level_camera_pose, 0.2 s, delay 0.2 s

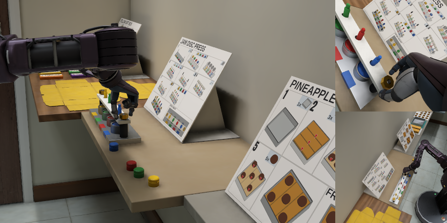R -123 375 1295, 0 100 0, 74 0 68, 25, tips 13 14 105, 13 65 105, 6 37 62, -9 34 55, -18 33 50. Base. Camera 463, 0 27 96, 100 -1 0
R469594574500600500574500568025t500500500i500500500m500500500r500500500l500500500 B500500500

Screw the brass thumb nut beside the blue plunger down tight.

R469594573500600499517501599023t500501499i500499500r500500499l500500499
